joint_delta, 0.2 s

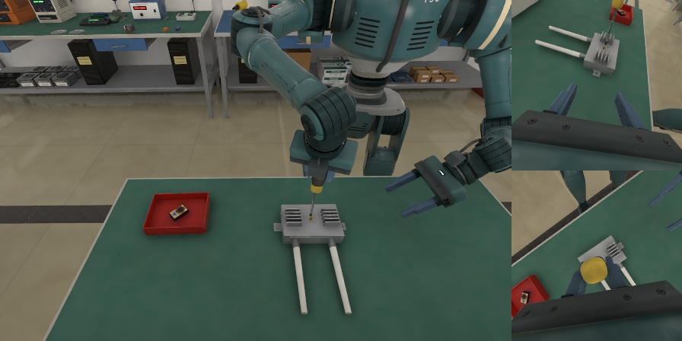R joints 92 21 -98 62 -68 100 48, 504 -130 206, -39 5 -92, 12 99 0, 33. L joints 14 29 -25 110 -114 67 -40, 440 70 103, 26 -74 -62, -94 -33 0, 70. Torso joints 445. Base. Camera 922 -157 591, -70 -19 -69, -25 97 -1

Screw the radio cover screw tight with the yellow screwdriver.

R521443466481449546240467 L502501501504500503505500 T497 B500500500
